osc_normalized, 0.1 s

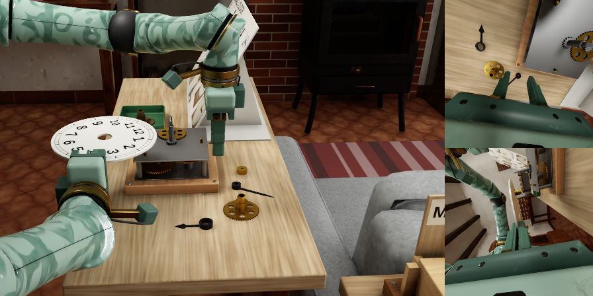R 389 -37 914, -1 100 1, -1 1 -100, 3. L 586 71 884, -1 2 -100, -1 100 2, 36. Base. Camera 534 -768 1304, 7 89 -46, 100 -7 1

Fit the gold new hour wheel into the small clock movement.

[0.000, 0.000, 0.000, 0.000, 0.000, 0.000, 1.00, 0.061, -0.114, -0.057, 0.000, 0.000, 0.000, 0.34, 0.000, 0.000, 0.000]
